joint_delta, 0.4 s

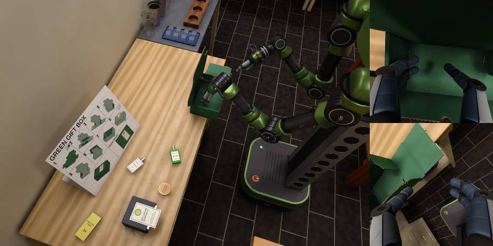R joints 16 -14 139 49 -80 115, 465 -214 941, 48 10 -87, -51 -78 -36, 75, tips 0 -46 146, 12 45 146, -12 45 146. L joints -14 21 103 31 -96 107, 623 52 933, 35 6 -93, 1 -100 -7, 50, tips 0 34 146, 12 -33 147, -12 -33 146. Torso joints 577. Base. Camera 492 935 2089, 14 -51 -85, -95 -30 3

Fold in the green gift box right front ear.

R506498489514502468501t500500500i500500500m500500500 L499465440502577454499t500500500i500500500m500500500 B500500500
